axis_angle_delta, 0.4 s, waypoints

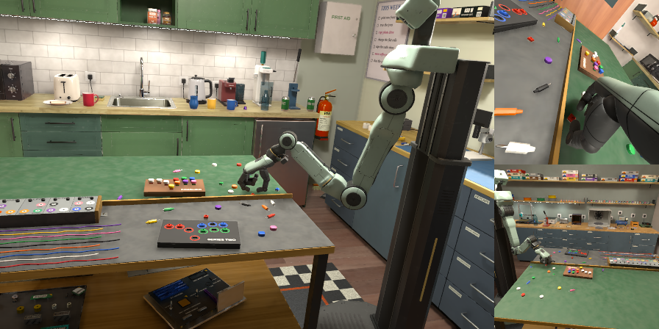R 561 -96 20, 0 0 -100, 100 -5 0, 12, tips 22 34 129, 23 79 130, 8 52 89, -13 49 80. Base. Camera 613 1391 630, -1 -95 -31, -100 -1 7

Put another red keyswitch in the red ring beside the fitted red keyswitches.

position: 0.0 0.0 -1.1; rotation: -0.90 -0.14 -0.42 0.1; gripper: 1.1; thumb: 0.0 0.0 0.0; index: 0.0 -0.1 0.0; middle: 0.0 0.0 0.0; ring: 0.0 0.0 0.0
base: 0.0 0.0 0.0
